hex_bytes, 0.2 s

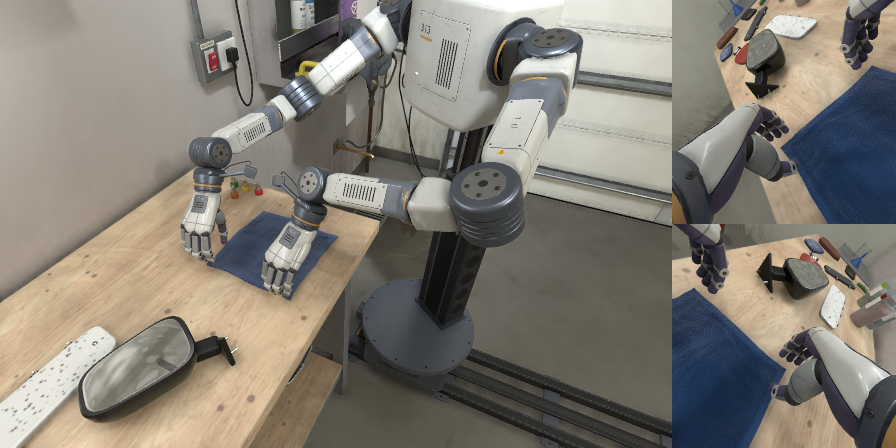R -277 624 651, 7 100 2, -27 4 -96, 45, tips 15 17 124, 21 77 125, 4 77 125, -12 78 122, -27 79 109. L -109 624 564, -2 100 7, 63 -4 78, 45, tips 15 -17 124, 21 -77 126, 4 -77 125, -12 -78 122, -27 -80 109. Base. Camera 671, 0 64 77, 100 0 0

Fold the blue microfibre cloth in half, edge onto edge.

7E580E8ED8008008008768008008008008008008008008008008008008008008007F67F58D7800800800883800800800800800800800800800800800800800800800800800800
